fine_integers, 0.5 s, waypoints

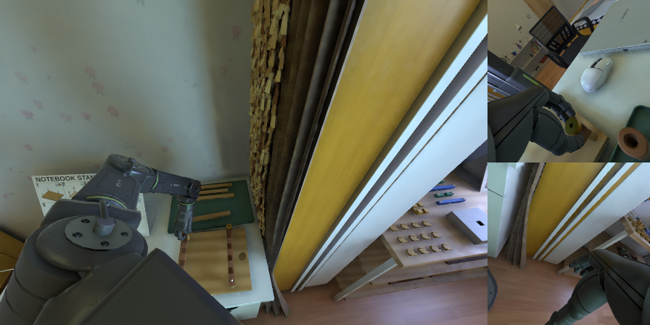R 223 -260 734, -9 -3 -100, 95 29 -10, 81, tips 13 -10 103, 18 89 104, 3 90 105, -11 90 102, -24 88 86. L 275 459 838, 0 0 -100, 93 37 0, 29, tips 13 -19 105, 20 -61 106, 5 -60 105, -8 -35 48, -18 -35 44. Base. Head 35 45. Camera 119 48 1596, 58 41 -70, 58 -81 0
22288,-26008,73353,-18296,-24804,1232,8060,1255,-1038,10328,1774,8900,10427,331,8963,10528,-1054,8992,10217,-2363,8786,8575,27515,45890,83811,-17672,-25954,1,2921,1308,-1861,10467,2045,-6069,10554,506,-6015,10511,-804,-3499,4766,-1842,-3470,4410,0,0,0,6187,7791

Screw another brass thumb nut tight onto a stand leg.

22264,-26011,73358,-18383,-24739,1154,8060,1252,-1034,10329,1776,8898,10428,330,8961,10528,-1056,8989,10218,-2364,8784,8576,27596,46007,83894,2294,-31388,8,3164,1317,-1720,10463,2043,-6218,10552,505,-6106,10509,-808,-3459,5203,-1828,-3366,4833,-2,7,5,6167,7785
